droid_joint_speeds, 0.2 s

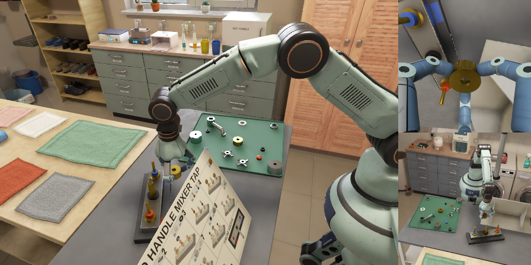R joints -16 40 75 -2 60 -143, 576 166 149, 0 0 -100, -94 35 0, 37, tips 0 -25 133, 23 14 132, -24 15 132. Torso joints 312. Base. Camera 262 685 738, 32 -75 -59, -93 -36 -5

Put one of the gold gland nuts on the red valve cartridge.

[-0.35, 0.44, -0.89, -0.01, 0.45, -0.59, 0.84, 0.000, 0.000, 0.000, 0.000, 0.000, 0.000, 0.000, 0.000, 0.000, 0.000, 0.000, 0.000, 0.00]
